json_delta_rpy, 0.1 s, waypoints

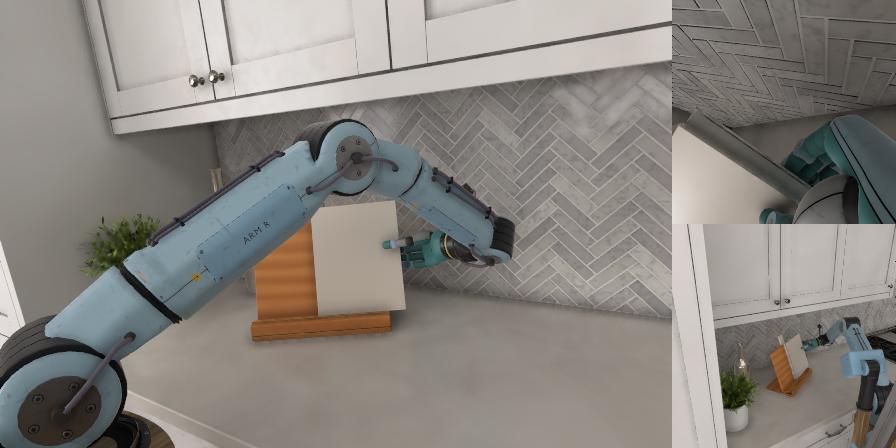R 887 -122 1074, -38 92 -5, 88 35 -33, 16, tips 15 30 124, 19 61 125, 4 61 125, -13 62 121, -29 63 110. Camera 47 -578 1362, 79 56 -23, 55 -83 -11

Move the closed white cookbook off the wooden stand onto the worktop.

{"arm": {"position": {"x": 0.4, "y": -0.2, "z": 1.5}, "rotation": {"roll": -0.2, "pitch": 0.0, "yaw": -0.1}, "grip": 0.01, "thumb": {"thumb_x": 6.0, "thumb_y": 41.0, "thumb_z": -21.0}, "index": {"index_x": 0.9, "index_y": -23.7, "index_z": -10.2}, "middle": {"middle_x": 1.2, "middle_y": -12.8, "middle_z": -5.5}, "ring": {"ring_x": 0.3, "ring_y": -5.3, "ring_z": -1.6}, "little": {"little_x": 2.0, "little_y": -5.0, "little_z": -1.0}}}
